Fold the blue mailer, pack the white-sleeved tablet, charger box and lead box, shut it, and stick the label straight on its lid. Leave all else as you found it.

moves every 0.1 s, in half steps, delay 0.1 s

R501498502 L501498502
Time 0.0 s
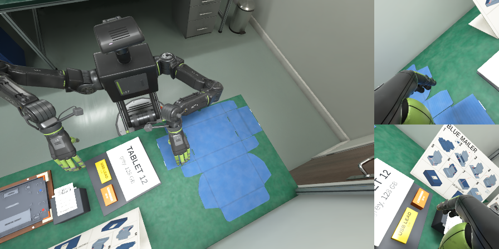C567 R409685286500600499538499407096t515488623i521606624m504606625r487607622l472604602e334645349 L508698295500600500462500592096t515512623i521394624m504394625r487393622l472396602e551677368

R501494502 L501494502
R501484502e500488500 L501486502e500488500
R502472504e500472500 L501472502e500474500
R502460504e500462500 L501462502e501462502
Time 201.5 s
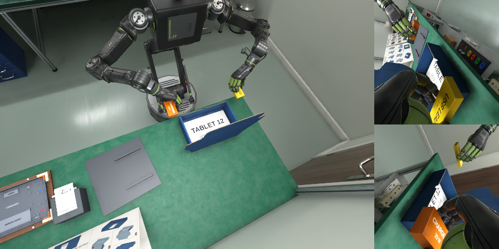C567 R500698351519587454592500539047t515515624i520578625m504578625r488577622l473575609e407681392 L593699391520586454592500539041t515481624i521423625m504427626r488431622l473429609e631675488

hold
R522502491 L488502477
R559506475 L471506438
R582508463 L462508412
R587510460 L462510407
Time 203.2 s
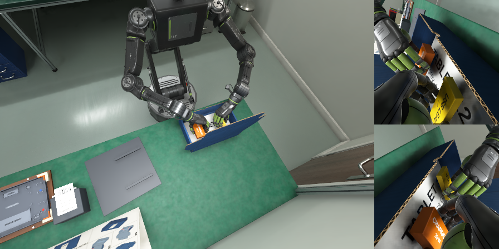C567 R541724332520587454592500539047t515515624i521578625m504578625r488577622l473575609e448693382 L575726347520587454592500539041t515481624i521423625m504427626r488431622l473429609e609689448

R499514503 L499516503t500488499i499503500m501511497
R499504503 Lt500487498m501509497
hold
hold
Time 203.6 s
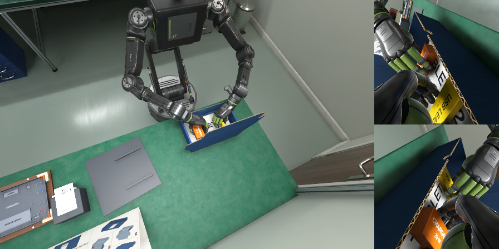C567 R541728333520586454592500539047t515515624i520577625m504578625r488577622l473575609e448695383 L575728347520586453592500539042t516482625i520423625m504428625r488431622l473429609e608690448

L500498500500500500500
hold
hold
hold
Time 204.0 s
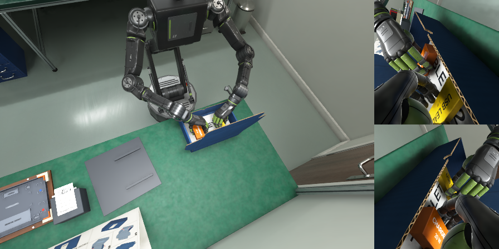C567 R541728332520587454592500539047t515515624i520577625m504578625r488577622l473575609e448695383 L575728347519586453592501539042t516482624i520423625m504428625r488431622l473429609e608690449

hold
L499498503500500500500
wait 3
Rt500510499i500495500m500498500r500498500 Lt499491499i500502500m500506499
Rt500503500i500499500m500499500r500499500 Lt500497500i500501500m500502500
Rt500499500i500501500m500501500r500501500l500501500 Lt500501500i500499500m500499500r500499500l500499500
Rt500497500i500503500m500503500r500504500l500504500 L500498500t500503500i500497500m500496500r500496500l500496500
Rt500495500i500505500m500506500r500507500l500507500 Lt500506500i500494500m500493500r500493500l500493500
Rt500489500i500512500m500511500r500513500l500513500 Lt500513500i500488500m500484500r500483500l500485500
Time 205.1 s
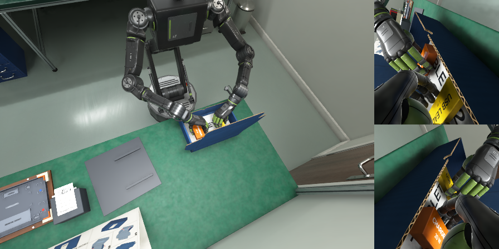C567 R541728333520587454592500539051t515513624i520579625m504579625r488578622l473576609e448695383 L575728347519586453592501539045t516484625i520421625m504427625r488430622l473427609e609690449

R498500501t500491500i501514500m500509500r500510500 Lt500510500i501493500m500488500r500486500
Rt500495500i501513499m500505500 Lt499505500r500489500
Ri502508499l500502500 Lm500499500
Rl500503499 Ll500498500
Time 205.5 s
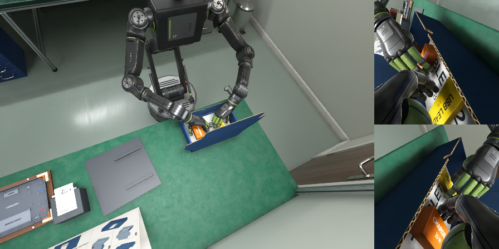C567 R541728332520587454592500539072t515504624i520592625m504589625r488590622l473589609e448695383 L575728347519586453592501539067t516494625i520412626m504412625r487413622l473413609e609690448

Ri501501500
Ri501500500
R499490503i501498501 L499490503
R501454502i501497501 L499458503502500499500
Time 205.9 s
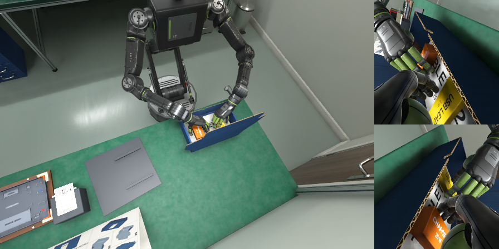C567 R540728332520587454592500539073t515504624i521595625m504589625r488590622l473590609e448695383 L575728347519586453592501539066t515494625i521412626m504413625r487412622l473410609e609690449

R500416500i500496501 L500424504
R500400500i499496500 L500406504502500499500
R499410503 L500412504
R499446503 L499446503
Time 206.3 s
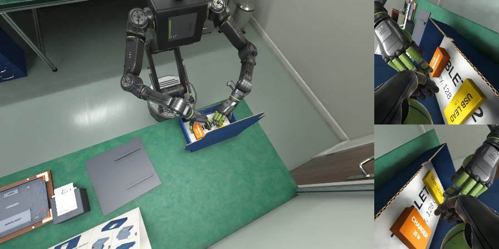C567 R541713332520587454592500539071t515504624i522591626m504589625r488590622l473590609e448689380 L575715347520586454592500539066t515494625i521412626m504413625r487412622l473411609e610684447

L498482501
R500498500 L498498501
hold
hold
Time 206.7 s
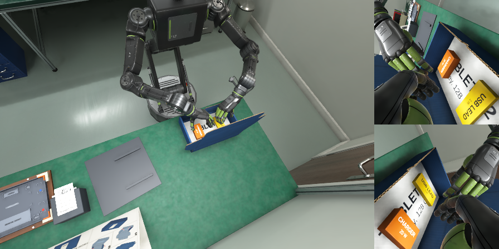C567 R540707332520587454592500539070t515504624i521589625m504589625r488590622l473590609e449686379 L575708347520587454592500539066t515494625i521412626m504413625r487412622l473411609e611681446

hold
hold
L496498502
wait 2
R496496502502502499500t500502500i500499500m500499500l499499500 L501498502499500503500m500501500
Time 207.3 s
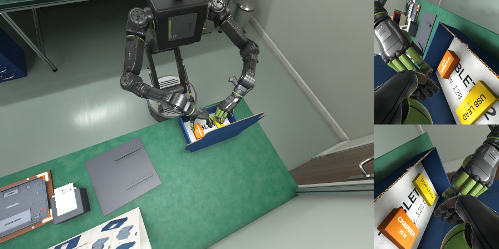C567 R541707332520587454592500539070t515504624i521589625m504589625r488590622l473590609e449686379 L575708347520587454592500539066t515494625i521412626m504413625r487412622l473411609e611681446

R487492497510510493500t500506500i500495500m500495500r500490500l499495500 L512492505502492513500t500496500i500504500m500505500r500504500l500504500
R478486491518516486500 L523486511503484523500
R474484489520520483500t500505500i500495500m500495500r500496500 L528484511503480528500i500504500m500505500r500504499l499503500
R474486489520520483500t500505500i500495500m500495500r500497500l500497500 L528484511503480528500t500497500i500505500m500504500r500505500l499504500
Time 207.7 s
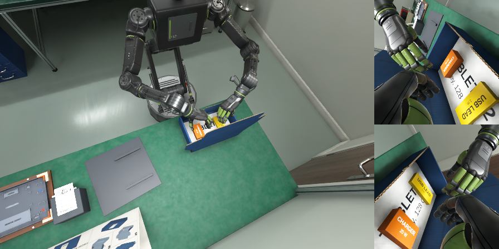C567 R538706331522589459594492533062t515508624i521585625m504585625r488583622l473585609e447687379 L577707348514589456589508545060t515491625i521415626m504416625r488415622l473414609e612682448

R474484489522520482500t500505500i500495500m500495500 L528484511503480528500t500497500r500505500
R471486488522520482500t501510500i500495500m500498500 L528484511503480528500t500497500
R472486489520520483500t500502500i500498500m500498500 L528486511503480528500t500500499
R474486489521520485500t501511499i500493500m500496500 L528486511503480528500t500493499i500504499m500503499
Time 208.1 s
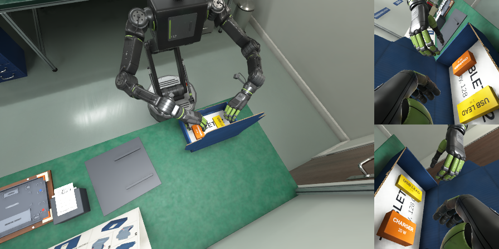C567 R533703329529591471596475515050t515515624i521579625m504580625r488580622l473583609e441689381 L583704350502591459577525558053t515488625i521420626m504420626r488420622l472418609e615684453

R474484489523520484500t500497500i500501500m500499500 L528484511503480528500t500498500i500501500m500501500e514502522
R472486489522520482500 L528484511503482528500
R472486489520520483500 L529486512503482528500m500499500
R474486489520520483500 L527488513503480528500
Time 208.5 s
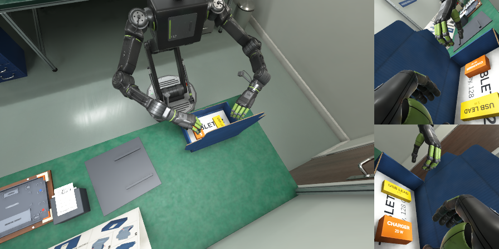C567 R527700326537591481592462495046t515517624i521578625m504579625r488580622l473582609e436691383 L589701352488591460561538569048t515485624i521421625m504421625r488420622l472419609e618685458

R474486489520520483500 L528486511503480528500
R473486491522520482500 L528486511505480527500
R472486489522520482500 L529486512505480527500
R472488489521520485500 L527486513503480528500
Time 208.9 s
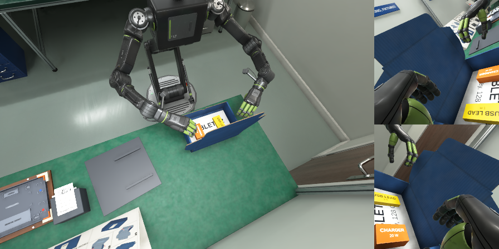C567 R522697324547588490584452474050t515515624i521579625m504579625r488580622l473582609e432693385 L595698355475588460540547579050t515486625i521421626m504421625r488420622l472419609e620687464

R475486490521520485500e478502509 L526486511503480528500
R473486491522520482500e478502509 L526486511503482528500
R472488489522520482500 L527488513503482528500
R472488489520520483500 L526488511503480528500
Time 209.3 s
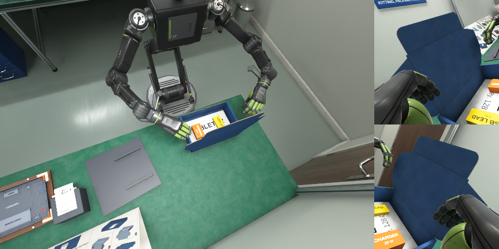C567 R516694322557582497572448454050t515515624i521579625m504579625r488580622l473582609e426694388 L601695357462582457517551584050t515486625i521421626m504421625r488420622l472419609e622689469

R473488491520520483500 L526488511503480528500
R473486491522520482500 L527486513502480526500
R475488490522520482500 L526486511503480528500
R477488489520518483500 L525488510503480528500
